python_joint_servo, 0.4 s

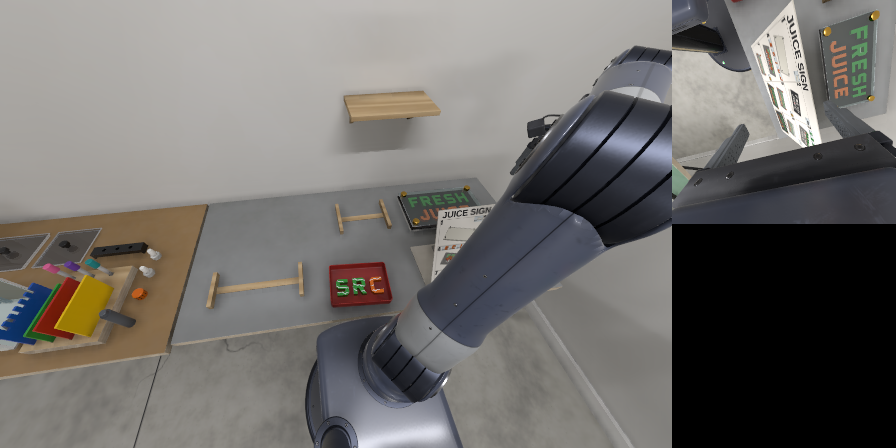R joints 53 23 64 0 92 37, 334 -364 393, 0 -1 -100, 100 1 0, 110. Torso joints 590. Base. Head -8 52. Camera 15 142 749, 61 -8 -79, -14 -99 0
arm.servo_j([0.923, 0.408, 1.120, -0.006, 1.609, 0.642])
arm.gripper.move(0.110)
torso.move(0.590)
base.move(0.000, 0.000, 0.000)
head.move(-0.139, 0.909)

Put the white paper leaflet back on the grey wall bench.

finish()
